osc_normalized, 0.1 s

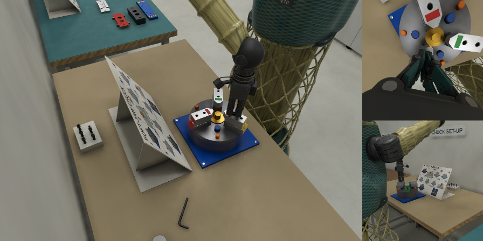R 588 41 167, 0 0 -100, -93 -38 0, 3. Base. Camera 1197 246 832, -53 -37 -76, -58 81 1

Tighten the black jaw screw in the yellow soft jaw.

[0.000, 0.000, 0.000, 0.000, 0.000, 0.000, 1.00, 0.000, 0.000, 0.000]
